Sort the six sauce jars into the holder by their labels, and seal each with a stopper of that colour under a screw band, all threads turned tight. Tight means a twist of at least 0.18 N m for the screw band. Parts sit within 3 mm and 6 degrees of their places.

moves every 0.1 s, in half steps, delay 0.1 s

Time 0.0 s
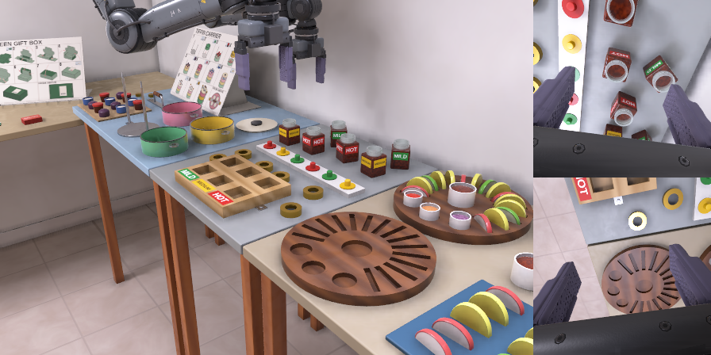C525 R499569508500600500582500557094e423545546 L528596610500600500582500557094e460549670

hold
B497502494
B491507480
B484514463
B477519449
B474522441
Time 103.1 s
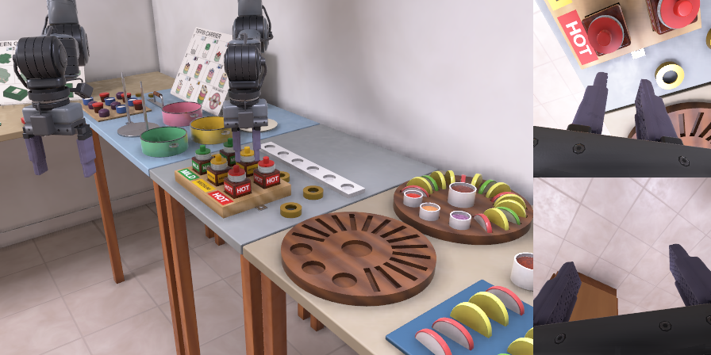C525 R403599467502600495598497479094e380554556 L488613512500600500600500507032e490558602

hold
hold
hold
L516516495500480500534
L534534490500460500500
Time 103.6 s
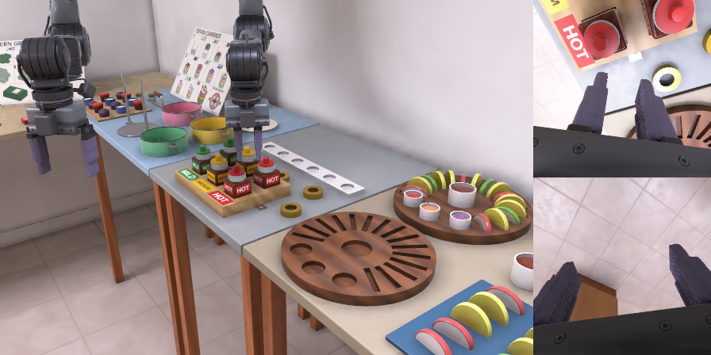C525 R404599467501600495598498479094e380554557 L490614512500600500599500514032e490558602

L552550486500440500500
L563560481500424500500
L567564479500420500500
L567564479498422499500
L556552484500434497500
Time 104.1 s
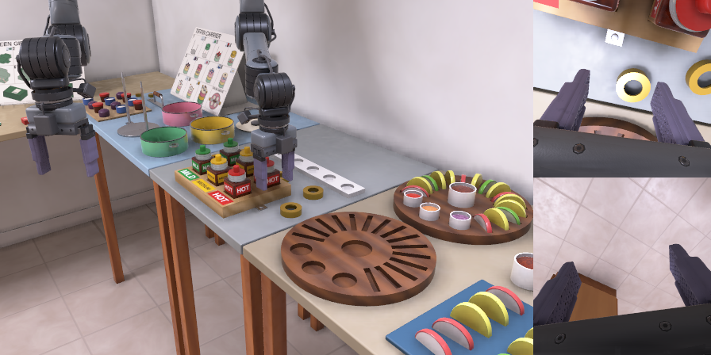C525 R404599467501600495598498479094e380554557 L507631507499600500568500573066e491554593

L540538489501452498500
L522520494500474500500
hold
L500500500498500499500
hold
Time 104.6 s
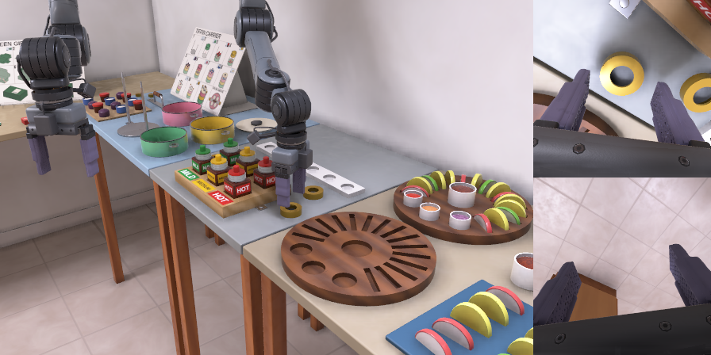C525 R404599467501600495598498479094e380554557 L512636506500600500550500587066e491552588

L500502500
L498512499
L497524500
L499530502
L500530500
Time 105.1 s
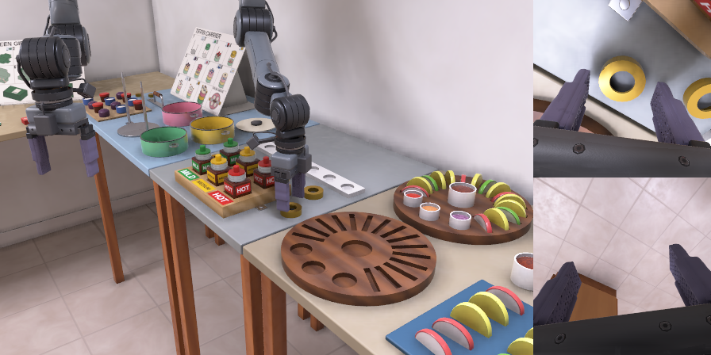C525 R404599467501600495598498479094e380554557 L512640506500600500550500587066e491551586

L500524500
L500518500500500500472
L499512502
hold
hold
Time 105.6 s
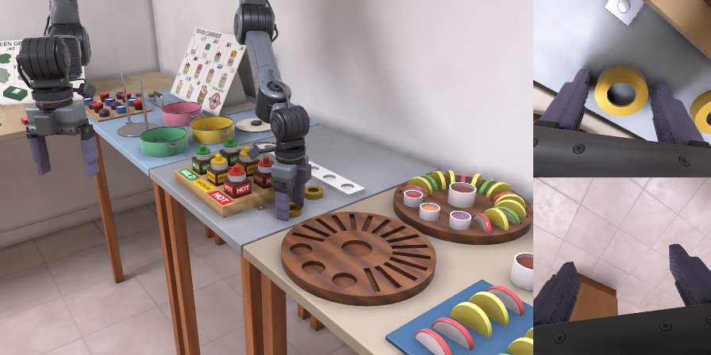C525 R404599467501600495598498479094e380554557 L512645506500600500550500587059e492549583

hold
hold
L501496498500500500490
L501476498500500500490
L499454502500496500500
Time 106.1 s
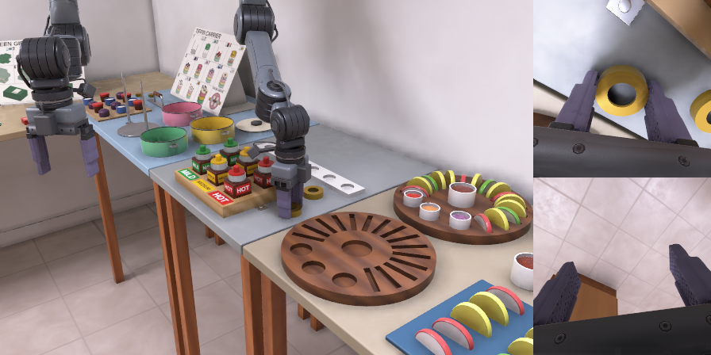C525 R404599467501600495598498479094e380554557 L512642505500600500550500587050e492550585

L479442512500478500500
L459436519500460500500
L440432525501446498500
L430430531501436498500
L425432535502432501500
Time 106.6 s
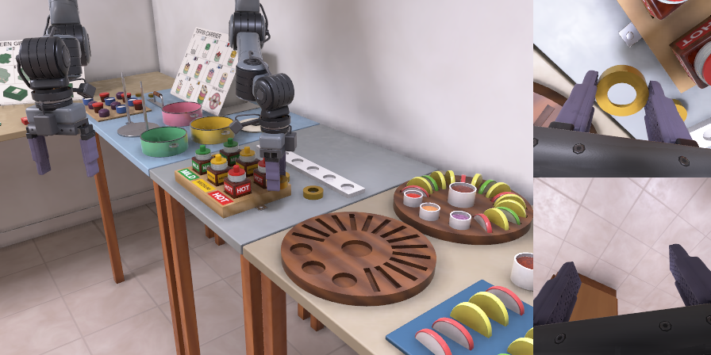C525 R404599467501600495598498479094e380554557 L500624511501600500512500599050e486555596

L425438535502434501500
L428450531502440501500
L433468531502448501500
L452500522502458501500
L475524511501468498500
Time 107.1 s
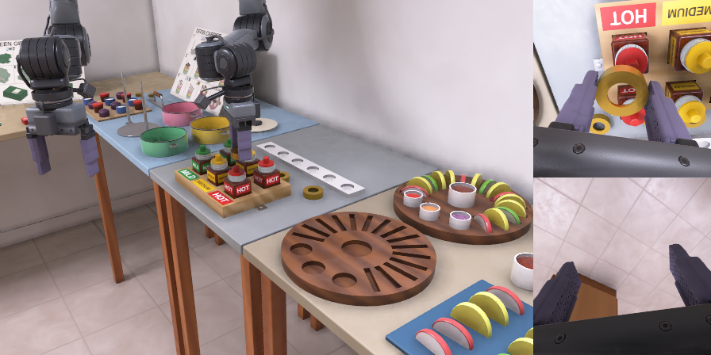C525 R404599467501600495598498479094e380554557 L482614519500600500460500592050e490557600

L489520505501482498500
hold
hold
hold
hold
L500502500
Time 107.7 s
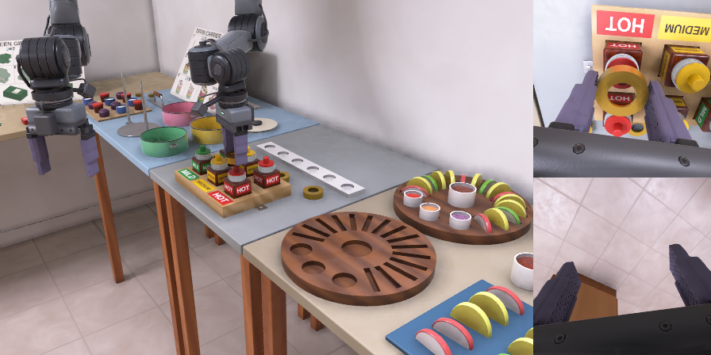C525 R404599467501600495598498479094e380554557 L480616520500600500453500588050e487557600

hold
Le502504511
hold
L502506501
L498518499e482504511
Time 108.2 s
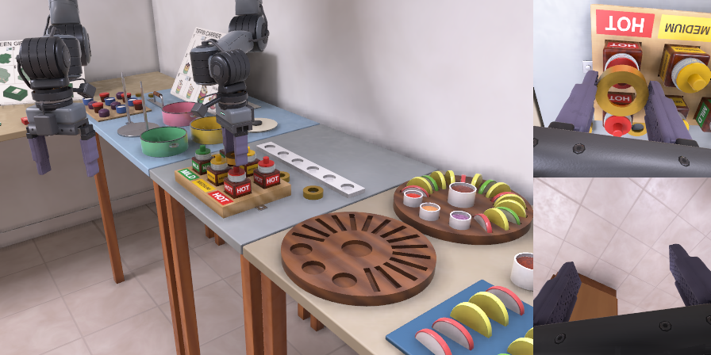C525 R404599467501600495598497479094e380554557 L480617520500600500453500588050e487557601

L498530499
L499532502
L498526499
L500522500
L500516500500512500500
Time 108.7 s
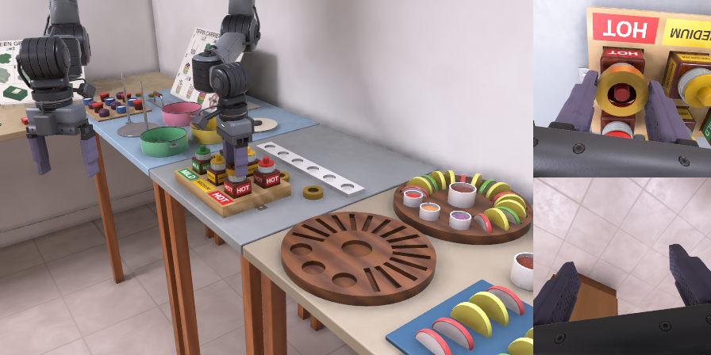C525 R404599467501600495598498479094e380554557 L480625520500600501453500588050e480557602

L499508502500542500500
L499506502499572502500
L499506502499592502500
L499506502500600500500
L499506502500604500500
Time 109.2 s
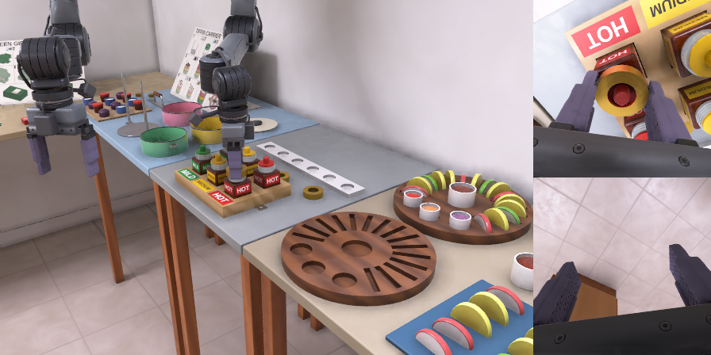C525 R404599467502600495598497479094e380554557 L480625520500600500519500598050e484558606

L499506502500604500500
L499506502500604500500
L499506502500604500500
L499506502500604500500
L499504502500604500500
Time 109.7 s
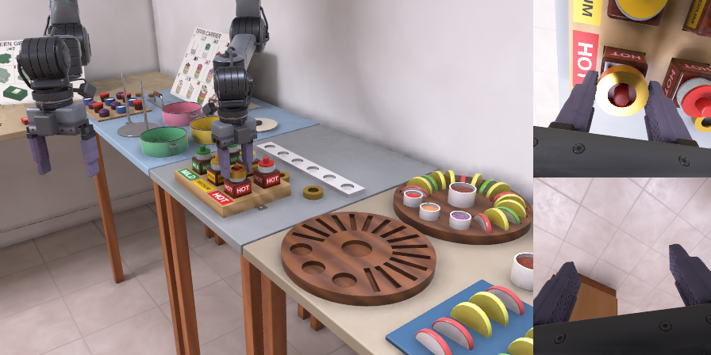C525 R404599467502600495598497479094e380554557 L480625520500600500592500538050e487559609

L499504502500604500500
L499504502500604500500
L500504503500604500500
L500504503500604500500
L502504501500604500500
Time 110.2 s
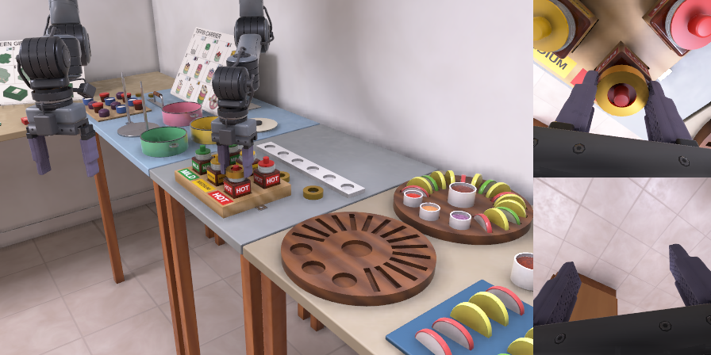C525 R404599467501600495598497479094e380554557 L480625520500600500583500444050e490559609

L502504501500604500500
L502504501500604500500
L502504501501604498500
L502504501501604498500
L502504501500604500500
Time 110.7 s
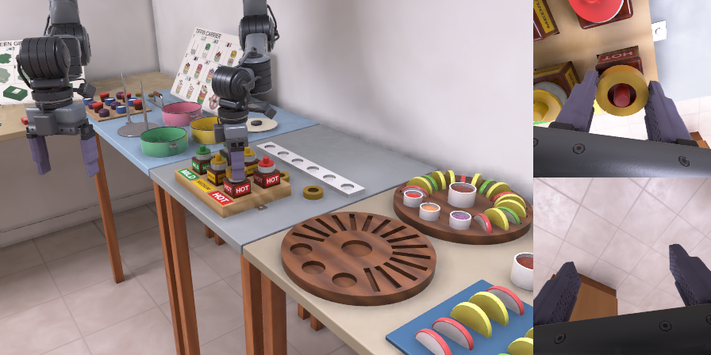C525 R404599467501600495598497479094e380554557 L480626520500600500499500400050e494558603

L502504501500604500500e520492475
L502504501501604498500
L502504501500604500500
L502504501500604500500
L500504500500604500500
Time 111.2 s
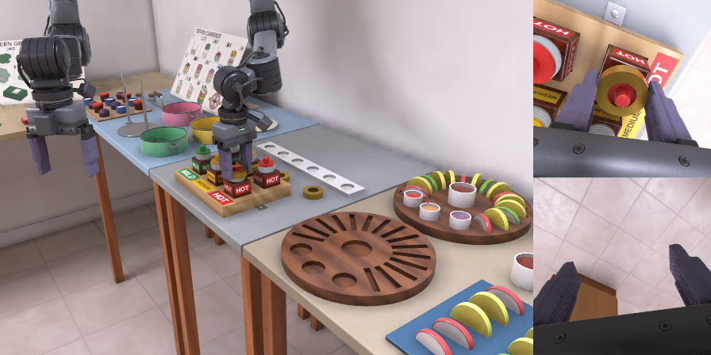C525 R404599467501600495598498479094e380554557 L480626519500600500416500446050e502554595

L502504501500604500500e541478471
L502502501500604500500
L502502501500600500500
L502502501500590500500
L502502501500568500511
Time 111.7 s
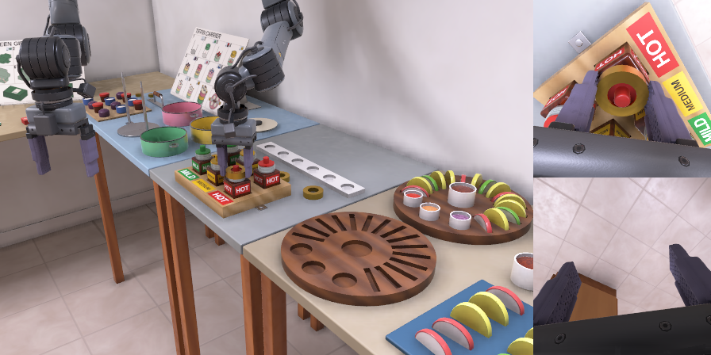C525 R404599467501600495598498479094e380554557 L480626520500600501407500537050e512548587

L502502501500534500500
hold
hold
hold
hold
L500500500500488500500
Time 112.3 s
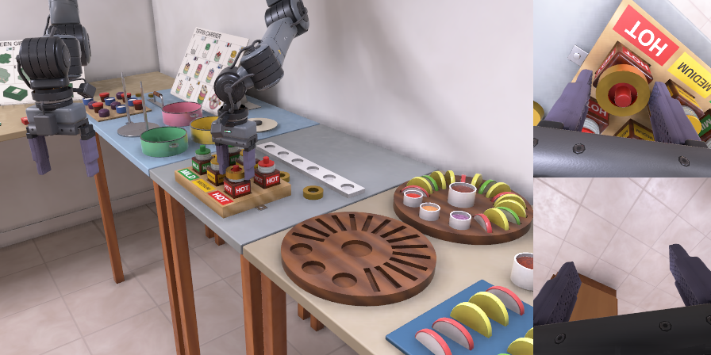C525 R404599467501600495598498479094e380554557 L480626520500600501413500550061e514547586

L500500500500458500500e485514514
L498500499500430500500
L500500500498412499500
L501500498498404499500e466522530
L502502501500402500500
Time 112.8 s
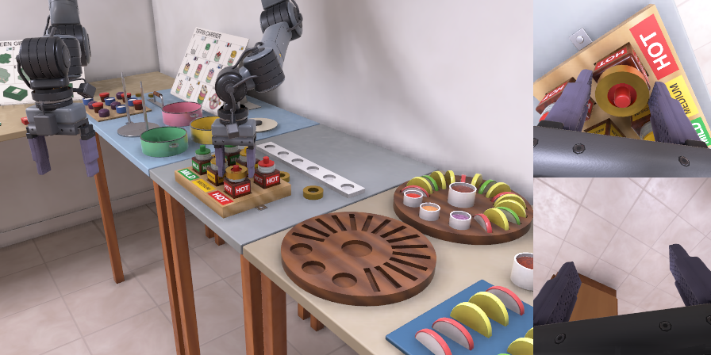C525 R404599467501600495598497479094e380554557 L480626519500600500400500495061e507552591

L499500502500402500500
L500500500501400498500
L500500500501400498500
L499500502498402499500
L500500503498402499500
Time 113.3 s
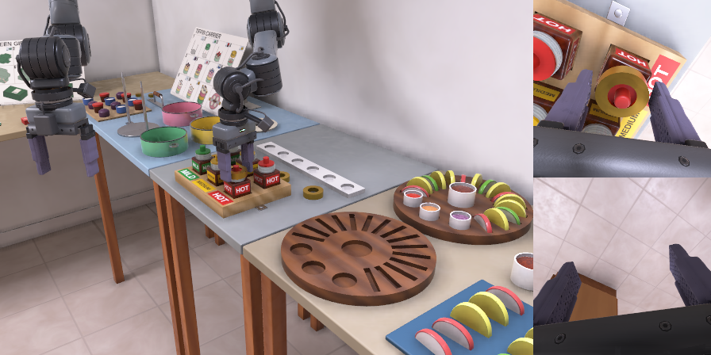C525 R404599467501600495598498479094e380554557 L480626520500600501447500415061e497556600

L502500501500400500500
L500500500500400500500
L498500499500402497500
L500500500500402497500
L500500500500402500500
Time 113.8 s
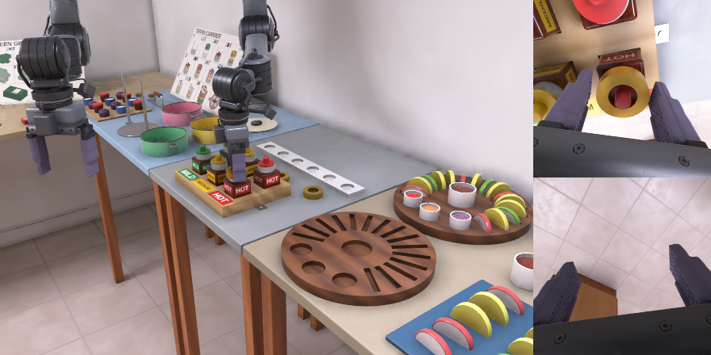C525 R404599467501600495598498479094e380554557 L480626520500600501540500408061e492559606

L499500502500402500500
L497500500498402499500
L498500499498402499500
L500500500500400500500
L500500500500400500500
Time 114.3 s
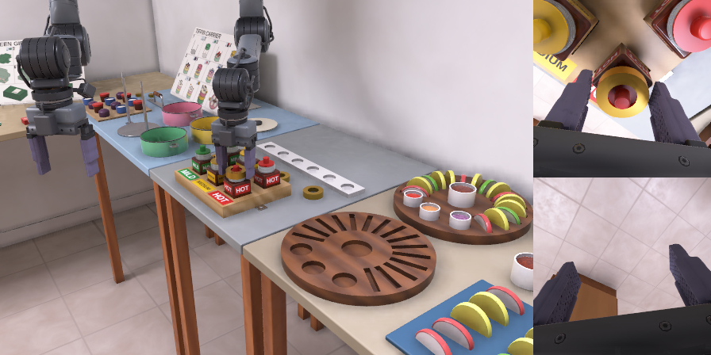C525 R404599467501600495598498479094e380554557 L480626520500600500598500480061e489559609

L500500500501402498500
L500500500501406498500
L501500498500414500500
L501500498500434500500
L500500500500468500500
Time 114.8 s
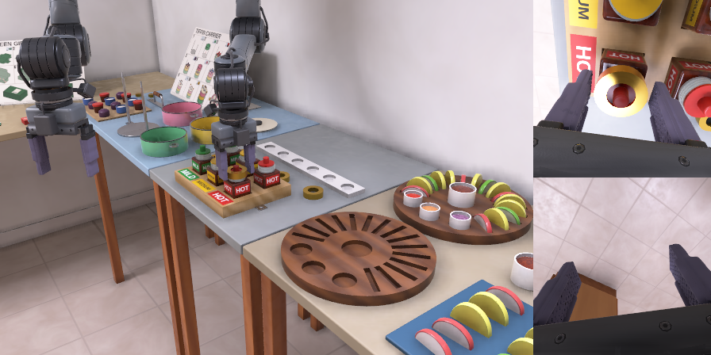C525 R404599467501600495598498479094e380554557 L480626520500600501578500563061e486559609

hold
L500500500
L501500498498500499477
hold
hold
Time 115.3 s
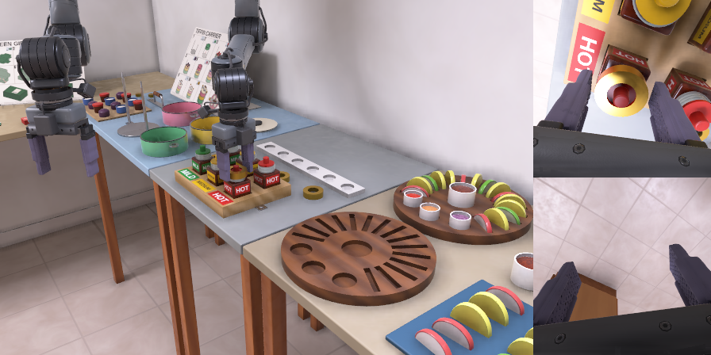C525 R404599467501600495598498479094e380554557 L480626520500600500572500570061e486559609

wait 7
L500502503
hold
hold
L500502503503534500500
L500502503503570500500
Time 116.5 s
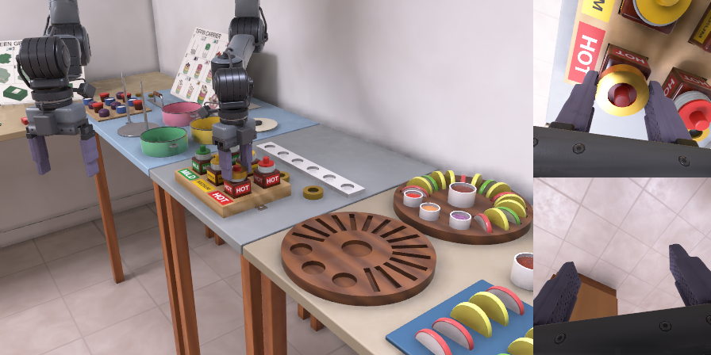C525 R404599467501600495598498479094e380554557 L480626520500600500574500567050e487559609

L500502503500588500500
L500502503500600500500
L500502503500604500500
L500502503502604501500
L500502503501606498500
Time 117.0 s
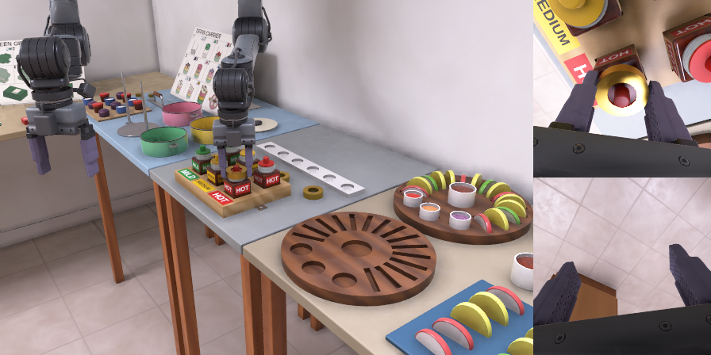C525 R404599467501600495598497479094e380554557 L480626520500600500599500484050e489559609

L500502503501606498500
L502502501502604501500
L500502503502604501500
L500502503500604500500
L500502503500604500500
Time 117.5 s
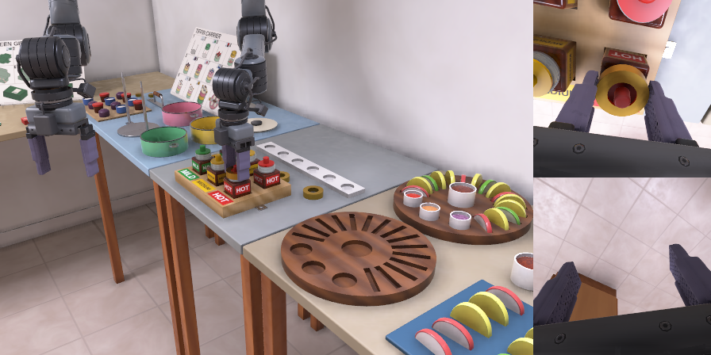C525 R404599467501600495598497479094e380554557 L480626520500600500539500408050e493559606

L502502501501604498500
L502502501501604498500
L502502501500604500500e522490474
L502502501500604500500
L500502500501604498500
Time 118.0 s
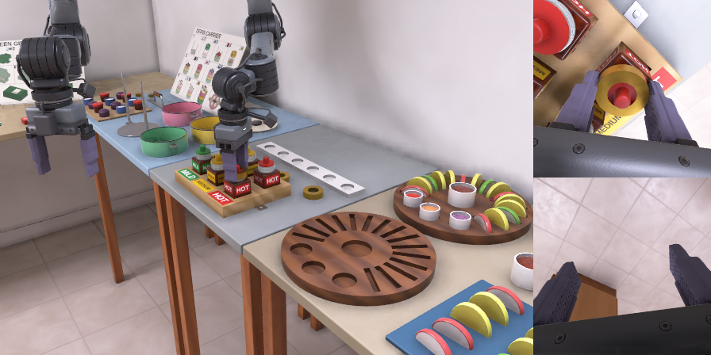C525 R404599467501600495598498479094e380554557 L480627520500600500443500418050e500556598

L500502500500604500500
L502502501500604500500
L502502501500602500500e537478470
L502502501500596500500
L500502503501588498500
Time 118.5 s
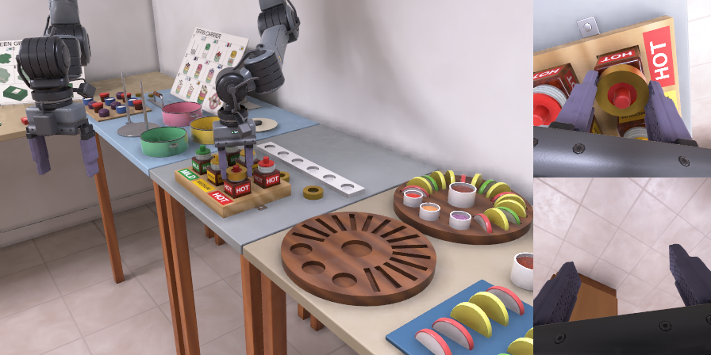C525 R404599467501600495598498479094e380554557 L480627520500600500400500502051e511550590

L502502501501574498500
L500500500500554500500
L500500500500530500500
hold
hold
